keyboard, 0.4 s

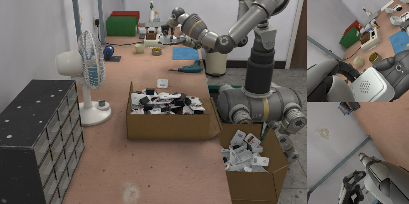R 91 554 1884, -51 -83 -24, -80 56 -22, 24, tips 47 87 62, 22 121 81, 4 127 88, -15 118 85, -34 100 75. L 83 583 1862, -11 99 9, 42 13 -90, 49, tips 14 -6 104, 20 -68 105, 5 -67 104, -8 -36 47, -19 -35 43. Camera 1533, 0 48 88, 100 1 0

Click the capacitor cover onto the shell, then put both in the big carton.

R> x2 middle 0 -2 1 ring -1 3 -3 little 0 2 -2 L> d2 r14 s1 x14
